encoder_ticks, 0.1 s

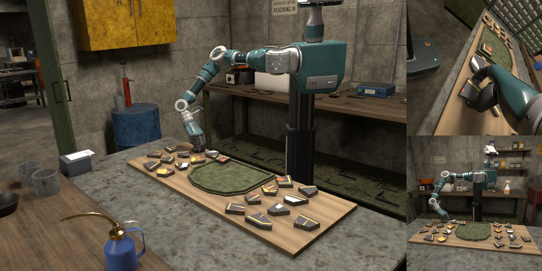R joints 86 142 -134 82 146 -59 -126, -43 -542 37, 0 -1 -100, 85 53 0, 43, tips 15 17 124, 23 76 126, 6 74 125, -10 40 60, -21 40 55. Torso joints 773. Base. Camera 1536 -539 636, -95 2 -32, 4 100 -6
3025,3660,527,2985,3711,1377,614,43,15,17,124,23,76,126,6,74,125,-10,40,60,-21,40,55,773,0,0,2048

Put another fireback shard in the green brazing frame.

3019,3660,533,2988,3712,1375,617,29,18,54,113,22,57,122,5,54,118,-10,40,58,-21,40,54,773,0,0,2048
